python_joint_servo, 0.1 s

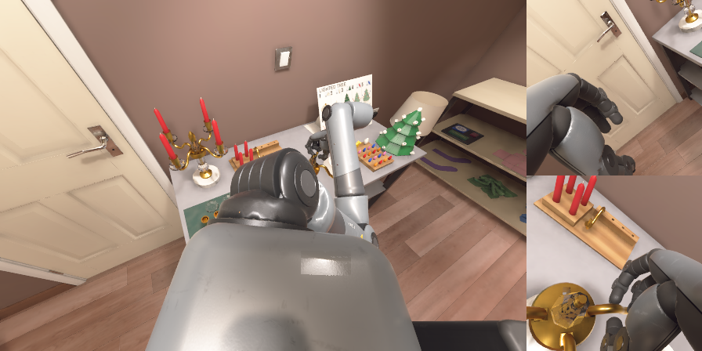R joints -42 2 92 120 60 -96 -20, -102 -603 200, -8 18 -98, 57 -80 -19, 6, tips 17 31 107, 25 62 109, 6 44 75, -13 40 66. L joints 62 75 -39 125 99 -68 4, 509 102 410, 2 -1 -100, -48 88 -1, 39, tips 17 -19 124, 26 -75 125, 6 -75 125, -13 -40 67. Torso joints 718. Base. Head -84 50. Camera 58 -77 689, 7 -64 -77, -99 -10 0
right.servo_j([-0.736, 0.043, 1.604, 2.101, 1.040, -1.682, -0.351])
right.gripper.move(0.006)
right.move_thumb(0.017, 0.031, 0.107)
right.move_index(0.025, 0.062, 0.109)
right.move_middle(0.006, 0.044, 0.075)
right.move_ring(-0.013, 0.040, 0.066)
left.servo_j([1.086, 1.303, -0.673, 2.182, 1.721, -1.179, 0.069])
left.gripper.move(0.039)
left.move_thumb(0.017, -0.019, 0.124)
left.move_index(0.026, -0.075, 0.125)
left.move_middle(0.006, -0.075, 0.125)
left.move_ring(-0.013, -0.040, 0.067)
torso.move(0.718)
base.move(0.000, 0.000, 0.000)
head.move(-1.466, 0.873)

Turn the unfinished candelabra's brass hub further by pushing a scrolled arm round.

right.servo_j([-0.720, 0.004, 1.614, 2.138, 0.966, -1.670, -0.223])
right.gripper.move(0.005)
right.move_thumb(0.017, 0.030, 0.107)
right.move_index(0.025, 0.061, 0.109)
right.move_middle(0.006, 0.044, 0.074)
right.move_ring(-0.013, 0.041, 0.066)
left.move_ring(-0.013, -0.041, 0.067)
